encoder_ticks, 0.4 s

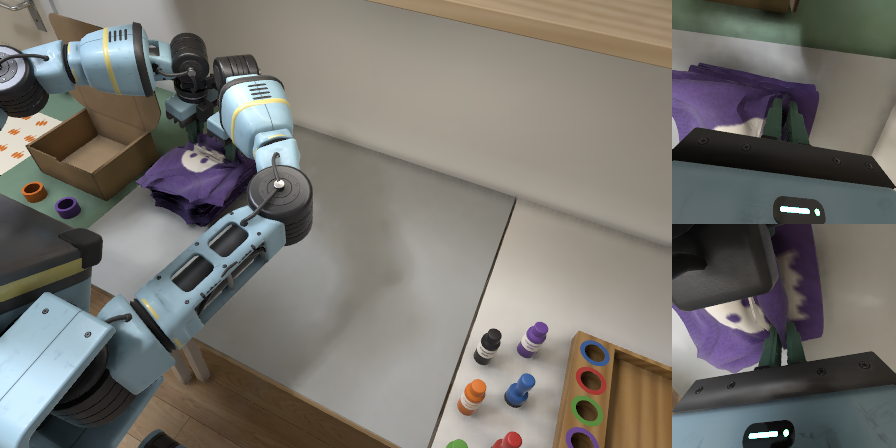R joints 126 19 -84 70 100 -89 -31, 607 -69 96, 2 22 -97, 99 -12 -1, 9. L joints 139 -2 -112 50 -71 94 130, 620 44 96, 4 22 -98, 99 -13 1, 8. Torso joints 368. Base. Camera -9 -615 743, 61 29 -74, 44 -90 2
3480,2268,1093,2850,3183,1038,1694,9,3628,2020,777,2619,1241,3116,3532,8,368,0,0,2048

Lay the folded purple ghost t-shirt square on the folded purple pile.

3502,2265,1085,2855,3190,1042,1737,4,3639,2021,784,2601,1240,3129,3482,0,368,0,0,2048
